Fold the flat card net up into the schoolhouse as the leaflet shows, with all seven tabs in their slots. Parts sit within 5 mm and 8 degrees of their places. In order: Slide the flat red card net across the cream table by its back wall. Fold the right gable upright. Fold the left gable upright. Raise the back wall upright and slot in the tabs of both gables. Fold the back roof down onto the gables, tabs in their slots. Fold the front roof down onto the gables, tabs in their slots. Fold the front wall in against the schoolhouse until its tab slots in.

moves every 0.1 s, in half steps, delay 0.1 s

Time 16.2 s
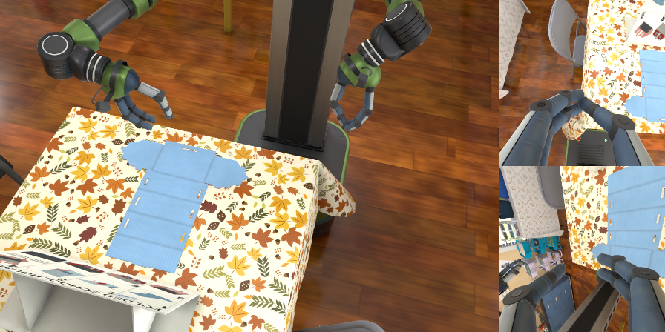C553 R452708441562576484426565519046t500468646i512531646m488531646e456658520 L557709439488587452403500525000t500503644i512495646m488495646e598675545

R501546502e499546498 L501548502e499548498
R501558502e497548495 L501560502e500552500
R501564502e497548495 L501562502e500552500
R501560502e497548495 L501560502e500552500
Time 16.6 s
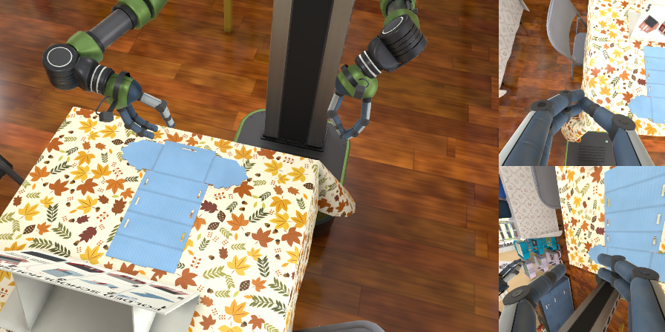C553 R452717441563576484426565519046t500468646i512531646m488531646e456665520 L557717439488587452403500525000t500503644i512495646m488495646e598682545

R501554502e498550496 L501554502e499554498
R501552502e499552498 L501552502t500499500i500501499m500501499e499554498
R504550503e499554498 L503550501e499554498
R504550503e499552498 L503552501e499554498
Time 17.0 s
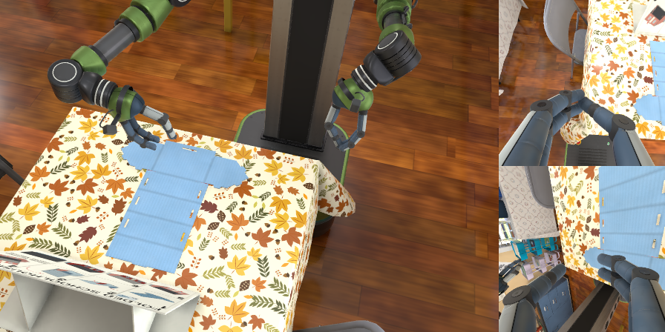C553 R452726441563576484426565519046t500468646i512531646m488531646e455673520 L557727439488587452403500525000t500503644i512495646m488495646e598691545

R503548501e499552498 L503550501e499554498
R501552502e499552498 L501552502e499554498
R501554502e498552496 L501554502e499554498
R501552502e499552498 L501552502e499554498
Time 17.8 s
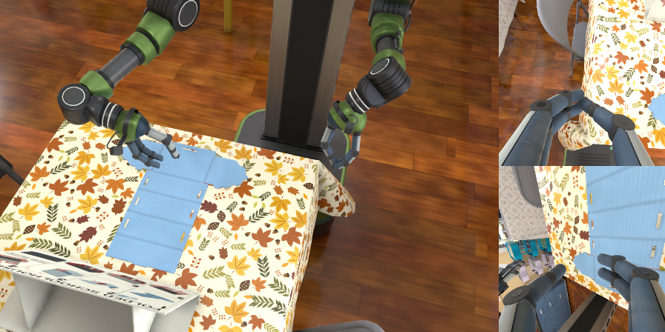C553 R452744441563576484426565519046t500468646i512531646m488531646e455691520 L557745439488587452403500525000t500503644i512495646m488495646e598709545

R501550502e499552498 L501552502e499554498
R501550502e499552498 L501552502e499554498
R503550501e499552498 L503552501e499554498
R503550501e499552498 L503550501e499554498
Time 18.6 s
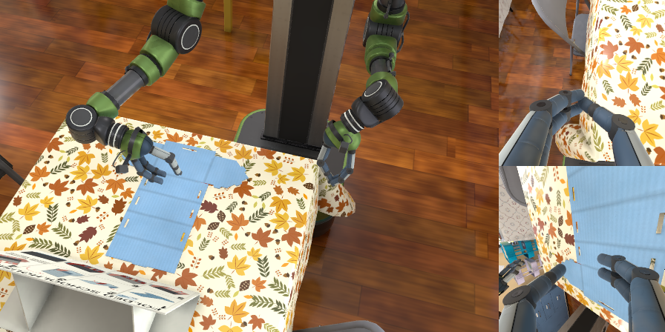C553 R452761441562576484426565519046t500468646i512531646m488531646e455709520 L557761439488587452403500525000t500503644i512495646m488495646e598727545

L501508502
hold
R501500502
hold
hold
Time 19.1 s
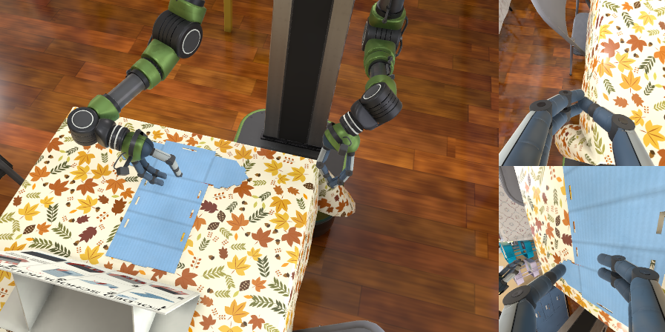C553 R452763441563576484426565519046t500468646i512531646m488531646e456713520 L557763439488587452403500525000t500503644i512495646m488495646e598731545

R500502500
R502516499
R501534497
R500542496
R498542496
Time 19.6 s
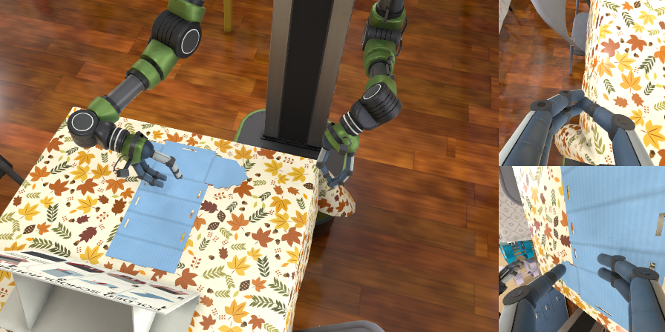C553 R452765440563576484426565519046t500468646i512531646m488531646e455713519 L557763439488587452403500525000t500503644i512495646m488495646e598731545

R499534498
R501528502
R501516502
hold
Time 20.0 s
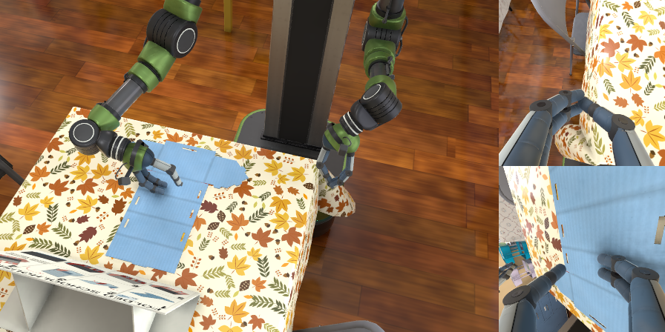C553 R451772440563576484426565519046t500468646i512531646m488531646e453710516 L557763439488587452403500525000t500503644i512495646m488495646e598731545

hold
Ri500503501m500503501
hold
Ri500504501m500504501
R513502499
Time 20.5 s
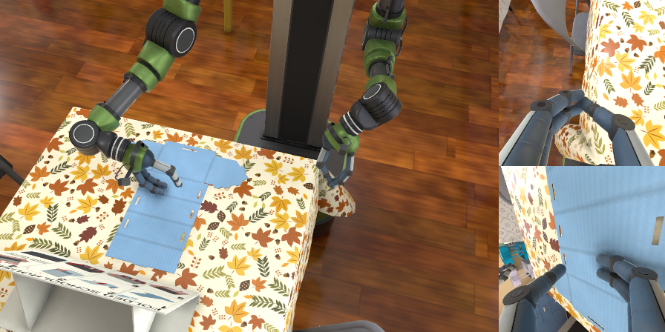C553 R451772440562577484426564519043t500468646i512528646m488528646e452709516 L557763439488587452403500525000t500503644i512495646m488495646e598731545

R528502496500500500500i500505501m500505501
R552504490i500505501m500505501
R574504485i500505501m500505501
R591504479i500505501m500505501
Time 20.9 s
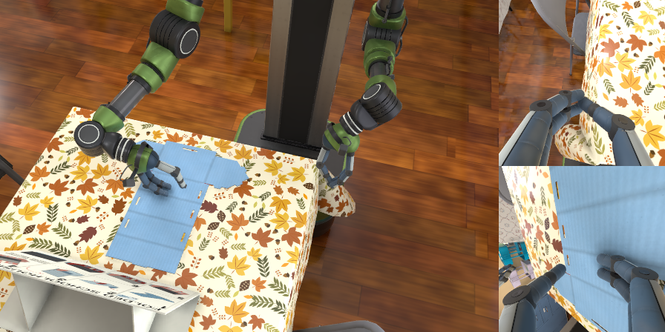C553 R455772438562577484425564519045t500468646i512530646m488530646e455711517 L557763439488587452403500525000t500503644i512495646m488495646e598731545

R600504479i500505501m500505501
R605506479m500505501
R607506478i500505501
R607506478m500505501
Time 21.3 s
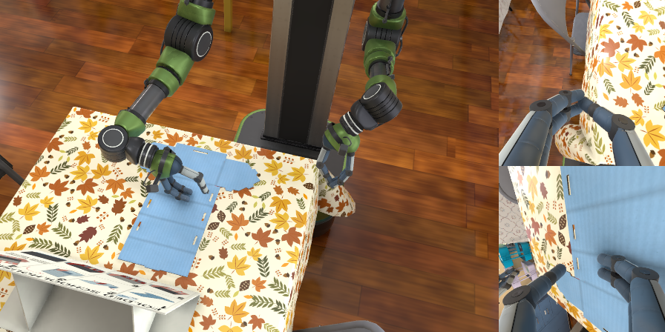C553 R471772434561577484425563519045t500468646i512530646m488530646e463715519 L557763439488587452403500525000t500503644i512495646m488495646e598731545

R607506478
R605506479 Lm500501500
R604506477 Li500501500
R604506477i500505501
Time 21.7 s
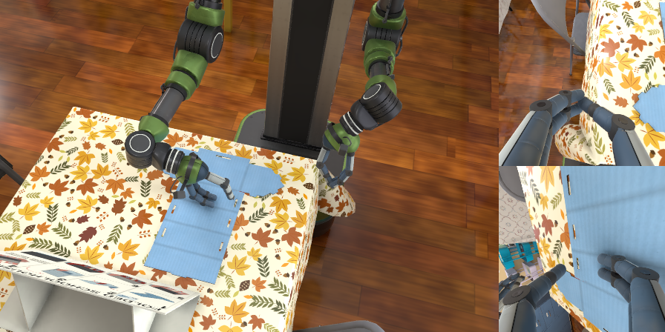C553 R487772430561577484425563519046t500468646i512531646m488531646e470718520 L557763439488587452403500525000t500503644i512495646m488495646e598731545

R602506478m500505501
R597506481 Li500500499m500500499
R587506484
R571506488
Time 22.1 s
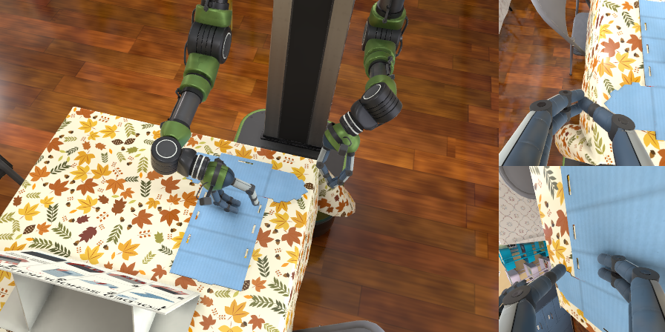C553 R503772426561577484425563519046t500468646i512531646m488531646e476719519 L557763439488587452403500525000t500503644i512495646m488495646e598731545

R552506492m500505502 Li500501500m500501500
R535506497
hold
R511498503
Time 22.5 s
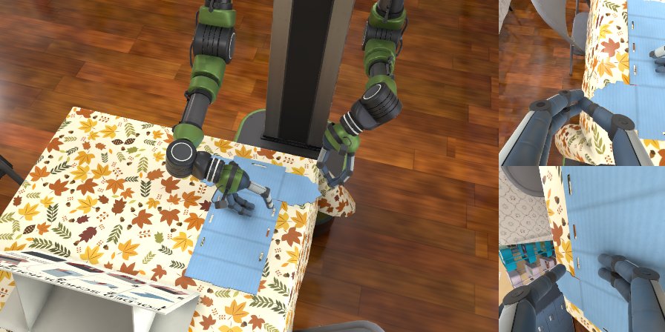C553 R510772424561577484425564519046t500468646i512531647m488531647e480719518 L557763439488587452403500525000t500503644i512494646m488494646e598731545

R505480504
R494464515500500500500
R473452533497500504500i500501500m500503500
R453452551496502509500i500497500m500498499
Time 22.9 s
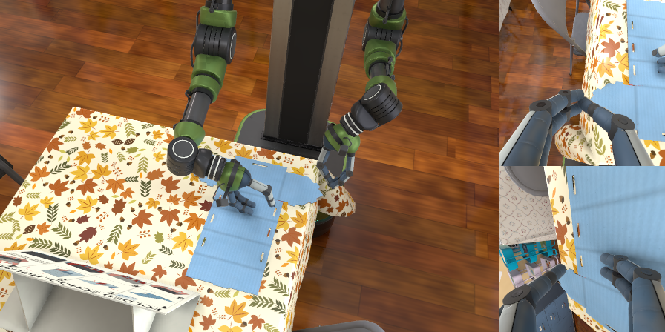C553 R510769425561577484425563519050t500468646i512535647m488535648e480720520 L557763439488587452403500525000t500503644i512495646m488495646e598731545

R439456563494502510500i500496499m500496498
R433464569496500509500
R429474573496500509500
R425484575498500508500m500499500 Lt500499500
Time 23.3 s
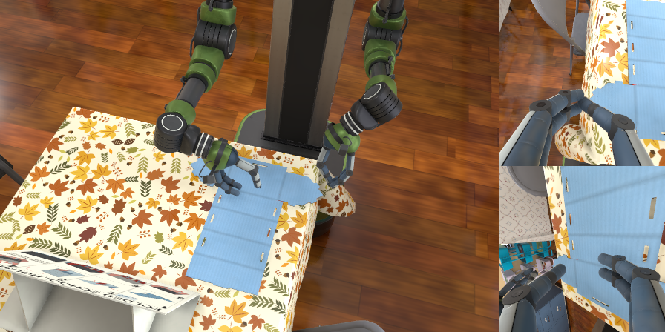C553 R500762435557580481422560518047t500468646i512532647m488532646e480724530 L557763439487587452403500525000t500503644i512495646m488495646e598731545

R422492577498500508500
R420498578
R419500581498498505500
R421502580498498505500
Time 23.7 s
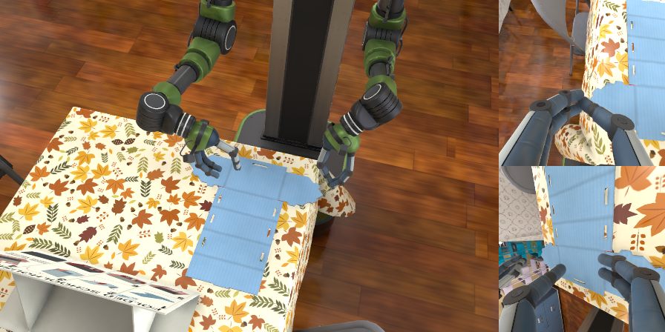C553 R487760447554582479420557517046t500468646i512531646m488531647e479727540 L557763439487587452403500525000t500502645i512494646m488494646e598731545

R420502578499500507500
R435502565
R460500543
hold
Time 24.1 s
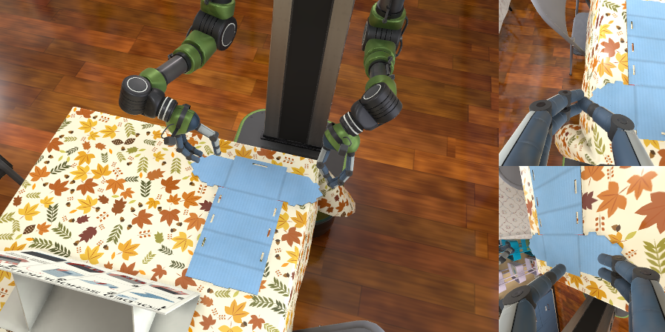C553 R474761459551583479418555517046t500468646i512531646m488531647e478729546 L557763439487587452403500525000t500502645i512494646m488494646e598731545

hold
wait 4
R500500500
hold
hold
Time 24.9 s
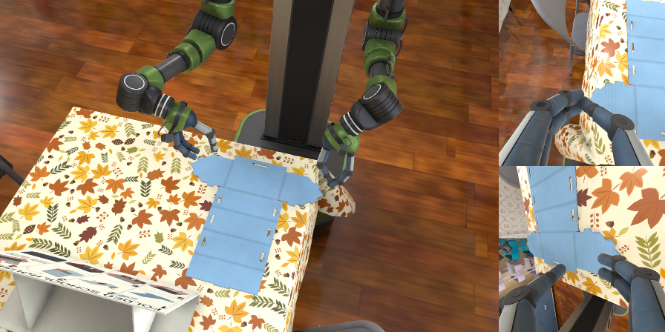C553 R473761461551584479418554517046t500468646i512531646m488531647e478729547 L557763439488587452403500525000t500502645i512494646m488494646e598731545

R500498500
hold
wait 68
R520502471501500497500
R540504439502500492500
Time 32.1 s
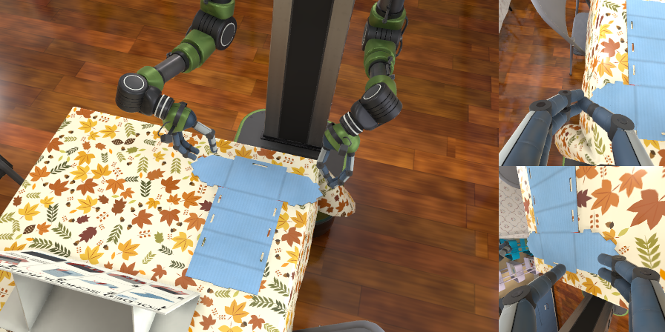C553 R473761460551584479418554517046t500468646i512531646m488531647e478729547 L557763439488587452403500525000t500502645i512494646m488494646e598731545

R555506413503500489500
R560508405505500488500
R561508403505500488500
R562508405504502486500
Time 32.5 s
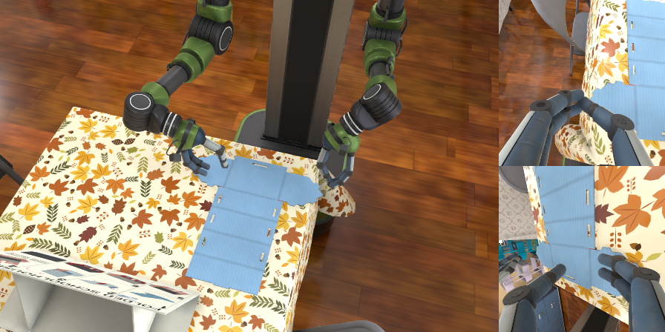C553 R482762446556581482421559518046t500468646i512531646m488531647e476727539 L557763439488587452403500525000t500502645i512494646m488494646e598731545

R559512408502502487500
R553520418501502490500
R537536443
R520546471501500497500
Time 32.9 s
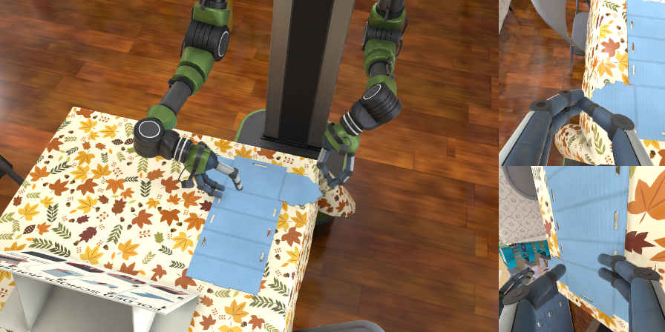C553 R491765431561577483425563520046t500468646i512531646m488531647e474722526 L557763439488587452403500525000t500502645i512494646m488494646e598731545

R509546491
R502536499
R501520502
R501508502
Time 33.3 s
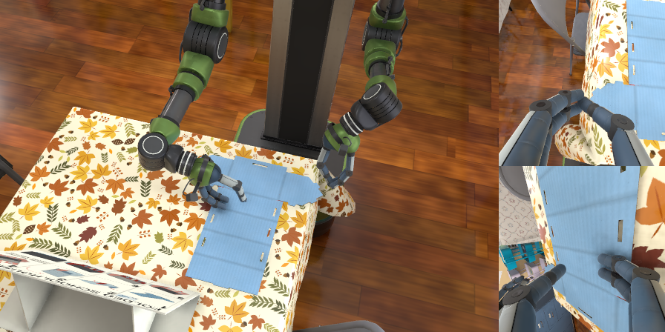C553 R493772429562577484426564520045t500468646i512530646m488530646e474719521 L557763439488587452403500525000t500502645i512494646m488494646e598731545

R511506499
R521504497m500503501
R529504495i500503501
R532504496i500504501m500504501
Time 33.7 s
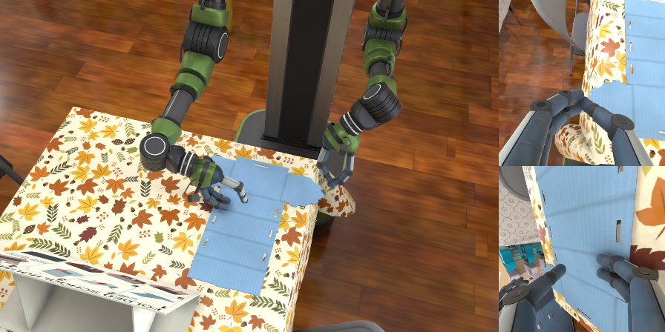C553 R494772428561577483426564520044t500468646i512529646m488529646e474719520 L557763439488587452403500525000t500502645i512494646m488494646e598731545

R534504495i500504502
R534504495m500505501
R534506495i500505502
R532506496m500505501
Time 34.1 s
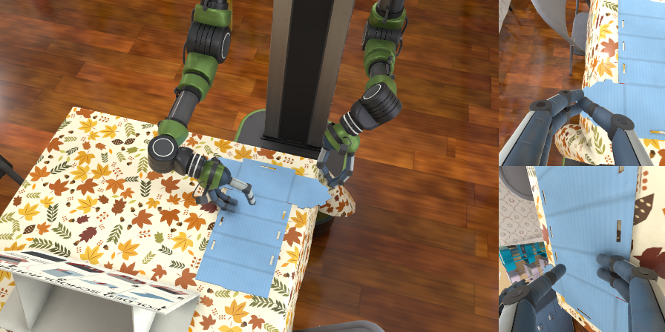C553 R499772427561577483425563520044t500468646i512529646m488529646e476719520 L557763439488587452403500525000t500502645i512494646m488494646e598731545

R524506498m500505501
R514502501i500506501m500506501
R508488502
R502470508i500506501
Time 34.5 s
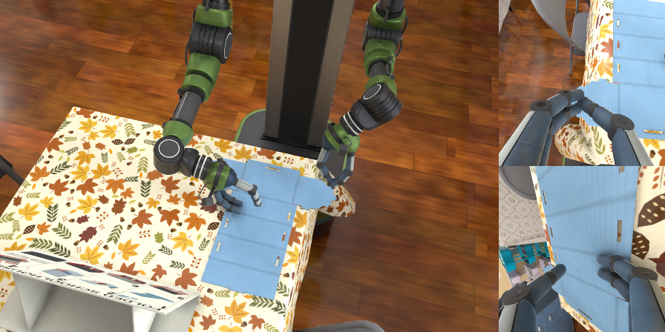C553 R502772426561577483425563520045t500468646i512530647m488531646e477719520 L557763439488587452403500525000t500502645i512494646m488494646e598731545

R485454527496500502500
R465446549495502507500i500499500m500499500
R449452569495502512500i500497499m500497500
R440460578495500512500i500496499m500496500
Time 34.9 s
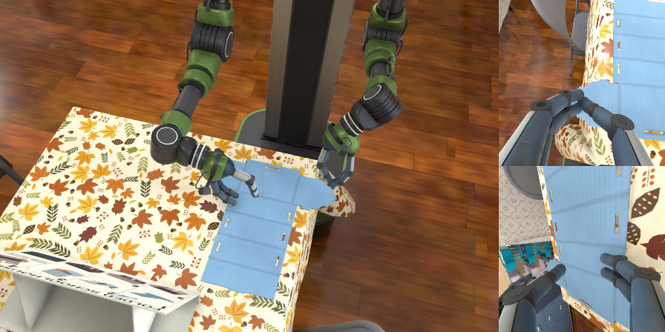C553 R499765430559578482424562520049t500468646i512534648m488534647e478722525 L557763439487587452403500525000t500502645i512494646m488494646e598731545

R432472583497500511500
R429484587496500509500
R426494589498500508500
R427498591499500507500
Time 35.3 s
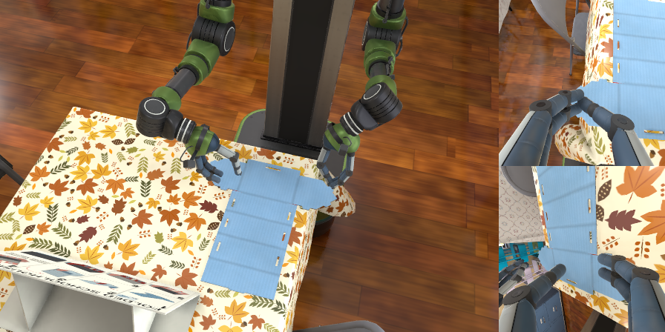C553 R488761444554581479420558518046t500468646i512531647m488531647e478726537 L557763439487587452403500525000t500502645i512494646m488494646e598731545

R424498590499498507500
R428500585498498505500
R450500562
R474500535499500503500
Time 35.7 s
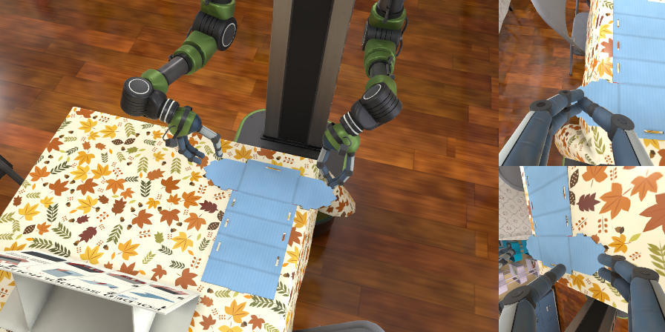C553 R475761458551583478418555517046t500468646i512531647m488531647e478729546 L557763439487587452403500525000t500502645i512494646m488494646e598731545

R491500512501500502500
hold
hold
R501498502
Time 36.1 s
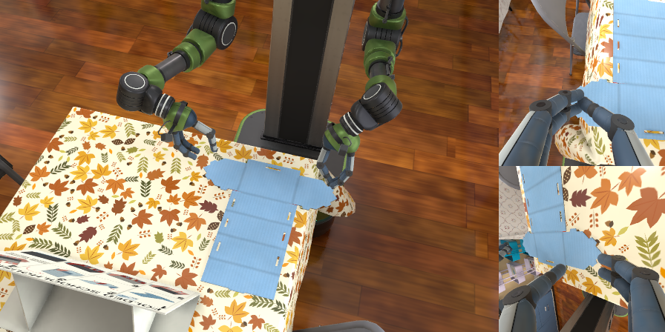C553 R473761461550584478418554518046t500468646i512531647m488531647e479729548 L557763439488587452403500525000t500502645i512494646m488494646e598731545

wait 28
R501502502 L501502502
R500512500 L503518496
R500524500501500497500 L503538489500502500500
R500534500 L504550486
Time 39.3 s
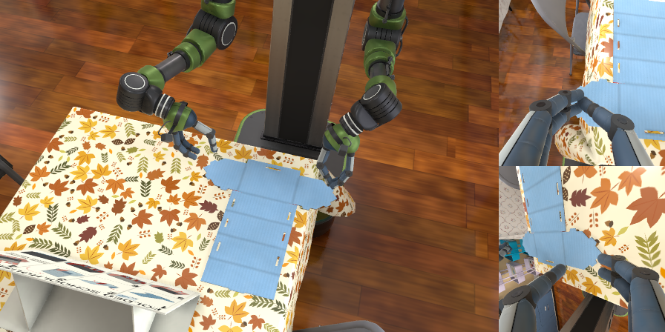C553 R473762461550584478418554518046t500468646i512531647m488531647e479729548 L557764439488587452403500525000t500502645i512494646m488494646e598731545

R502538499500498496500 L504552486
R502540499500498496500 L504546491
R502536499500500496500 L503536496
R500526500501500497500 L502528499
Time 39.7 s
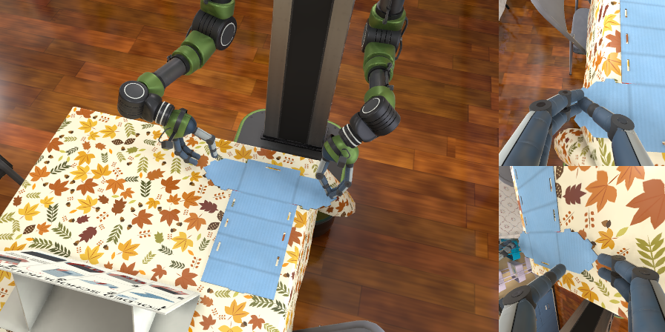C553 R473768461553582479419556517046t500468646i512531647m488531647e478729547 L557772436487587452403500526000t500502645i512494646m488494646e598731543

L501522502
L501516502
hold
hold
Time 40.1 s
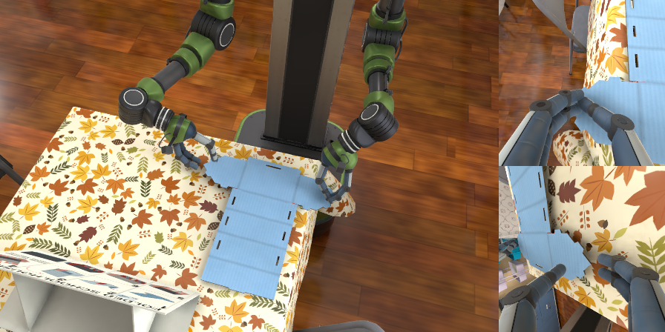C553 R473771460554582480420557517046t500468646i512531647m488531647e477729546 L558777436487587452403500526000t500502645i512494646m488495646e598731543

hold
hold
hold
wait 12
R516500496502500499500
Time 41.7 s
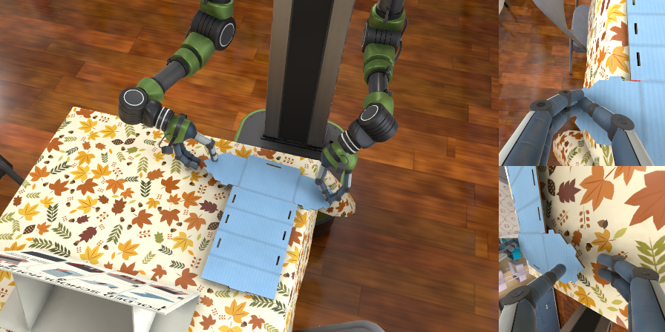C553 R473771460554582480420557517046t500468646i512531647m488531647e477729546 L558777436487587452403500526000t500503645i512494646m488495646e598731543

R532500492506500499500
R543500488508500498500
R543500488508500498500
R532500492
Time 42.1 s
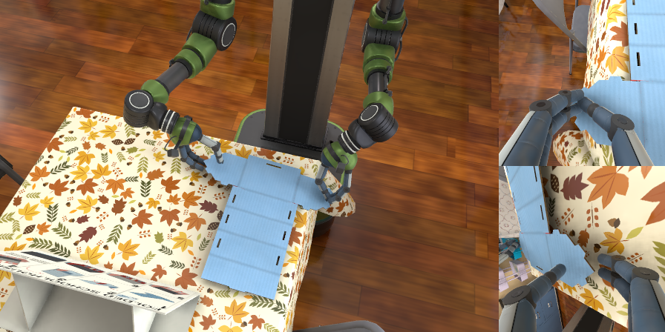C553 R478771459554582482420557519046t500468646i512531647m488531647e478729546 L558777436487587452403500526000t500503645i512494646m488495646e598731543

R519500497 L498496501
L497478504
L494456506496500502500
L485442515492500502500
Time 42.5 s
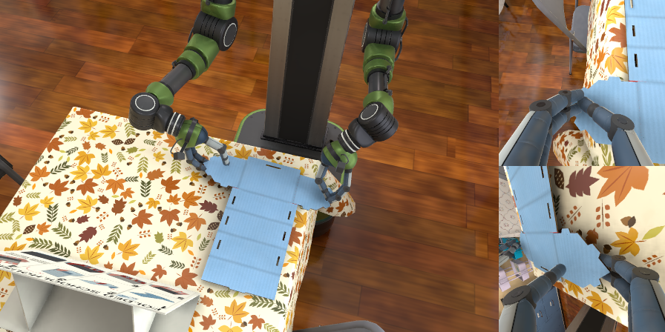C553 R481772458555582484420557520046t500468646i512531647m488531647e479729546 L557775436487587452403500526000t500503645i512494646m488495646e598731543

L473442526489500504500
L453456547480500504500
L432472563470500507500
L417484578465500510500
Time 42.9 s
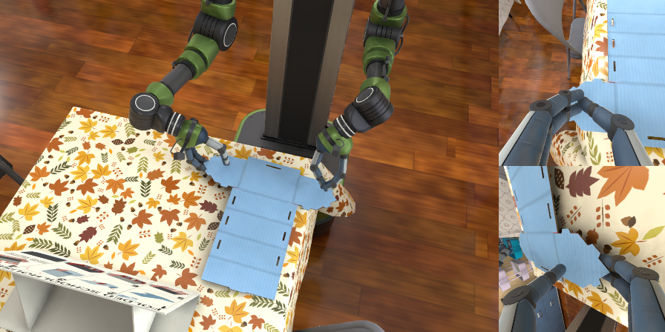C553 R481772458555582484421557520046t500468646i512531647m488531647e479729546 L552767441486582445403500526000t500503645i512494646m488495646e599730548

L413488582463502511500
L414496579465502510500
L419508572466502509500
L430528555477500508500
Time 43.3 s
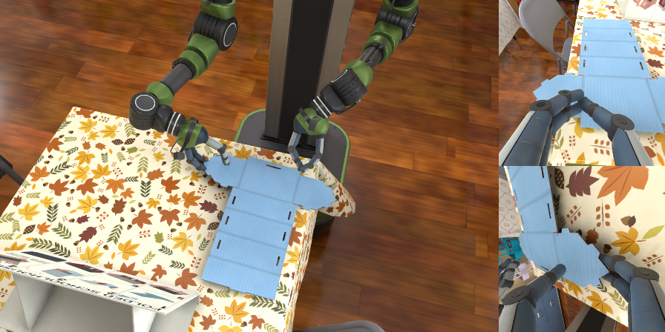C553 R481772458555582483421557520046t500468646i512531647m488531647e479729546 L537765453482569430403501526000t500503645i512494646m488495646e610727560

L443544538485502506500
L461548521
L477544513
L489536506
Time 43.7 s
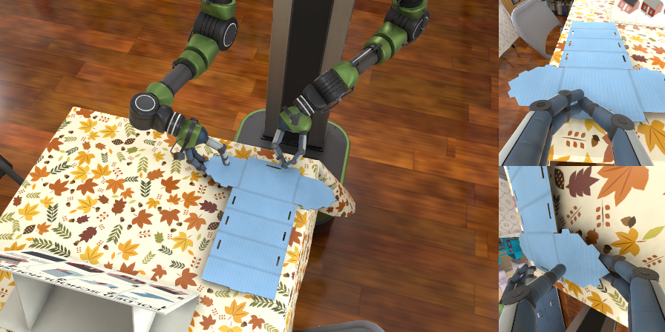C553 R481772458555582483421557520046t500468646i512531647m488531647e479729546 L528772459480562424403500526000t500503645i512494646m488495646e617726557

L496530505
L499520503
hold
Li500502499m500501500
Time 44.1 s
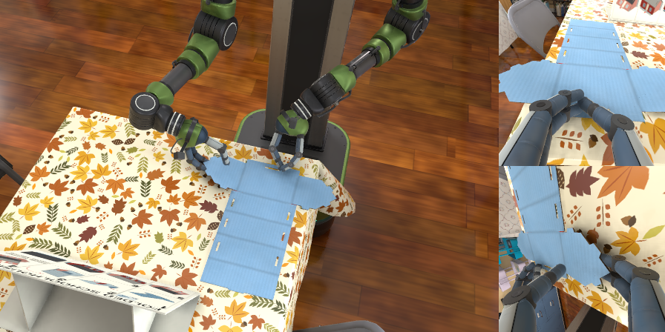C553 R481771458555582483421557520046t500468646i512531647m488531647e479729546 L527775459479560423404500526000t500503645i512494646m488495645e617727556

hold
hold
R510470497502500499500
R521442493504500500500
R537424489 Lt500500499
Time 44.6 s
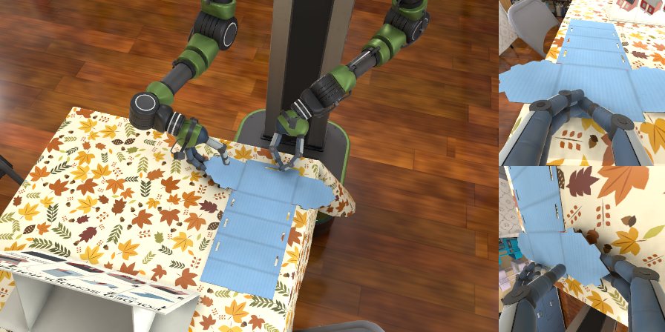C553 R481771458555582484421557520046t500468646i512532647m488531647e479729545 L527775459479560423404500526000t500503645i512495646m488495645e617727556

R550424486
R562432484m500500499 Lm500500501
R572442481i500499500
R581458478m500499499 Li500501500
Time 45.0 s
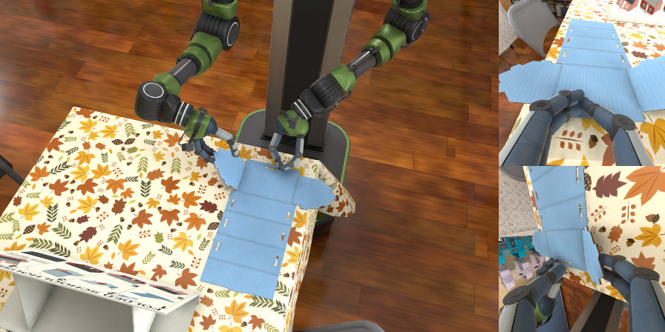C553 R489759456555582485420557521047t500468646i512532647m488532647e481729546 L527775459479560423404500526000t500503644i512495646m488495645e617727556

R586472478
R589490476i500498499
R589506476
R586526478m500499500
